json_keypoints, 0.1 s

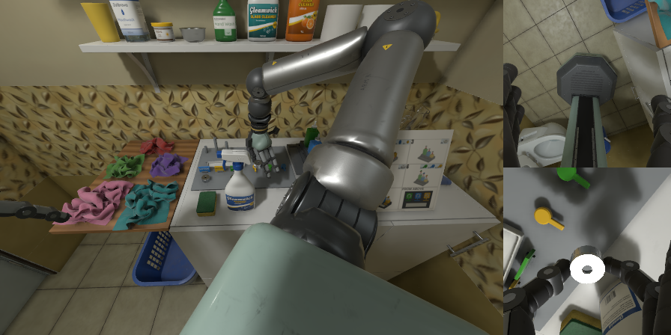R 325 -539 962, -1 0 -100, -94 34 1, 28, tips 0 -24 144, 23 86 142, 0 22 146, -23 82 143. L 485 29 1132, 0 0 -100, 0 -100 0, 126, tips 0 76 145, 23 -74 147, 0 -74 147, -23 -74 147. Base. Head -61 42. Camera 95 -75 1407, 36 -64 -68, -87 -49 0
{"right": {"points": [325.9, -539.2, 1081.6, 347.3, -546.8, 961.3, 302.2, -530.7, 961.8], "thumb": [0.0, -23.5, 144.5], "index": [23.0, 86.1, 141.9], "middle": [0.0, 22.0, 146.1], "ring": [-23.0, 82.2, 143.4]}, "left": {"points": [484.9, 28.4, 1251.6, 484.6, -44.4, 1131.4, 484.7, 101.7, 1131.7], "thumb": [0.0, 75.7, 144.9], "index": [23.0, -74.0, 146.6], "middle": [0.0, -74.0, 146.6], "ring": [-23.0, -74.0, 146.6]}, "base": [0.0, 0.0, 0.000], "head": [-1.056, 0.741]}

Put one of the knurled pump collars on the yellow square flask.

{"right": {"points": [318.9, -548.5, 1103.5, 332.3, -555.7, 983.3, 303.1, -539.8, 983.7], "thumb": [0.0, -7.9, 139.5], "index": [23.0, 89.7, 138.8], "middle": [0.0, -2.0, 137.1], "ring": [-23.0, 80.3, 144.4]}, "left": {"points": [484.7, 28.9, 1251.6, 484.6, -44.0, 1131.5, 484.6, 102.1, 1131.8]}, "base": [-0.1, 0.1, 0.000]}
